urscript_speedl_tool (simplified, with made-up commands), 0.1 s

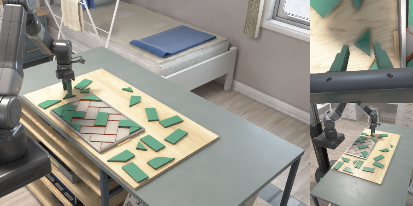R -402 920 1609, 0 100 0, 55 0 -84, 45. Base. Camera 970, 2 52 85, 100 -3 0

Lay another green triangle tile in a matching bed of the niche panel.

speedl(in_tool([-0.004, -0.006, 0.048, 0.00, 0.00, 0.00]), a=5)
rq_move(150)
set_base([0.000, 0.000, 0.00])
